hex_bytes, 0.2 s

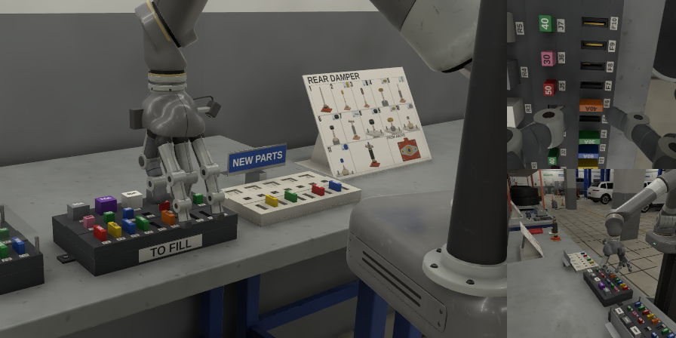R -124 364 1024, 2 100 -3, 62 -3 -78, 30, tips 0 -28 174, 30 95 175, 0 25 178, -30 95 176. Camera 1317, 1 29 96, 100 -4 0

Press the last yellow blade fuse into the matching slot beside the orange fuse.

8C87F3790800800800C6E8007F780D8008B179E80080C7FD80089D7A5
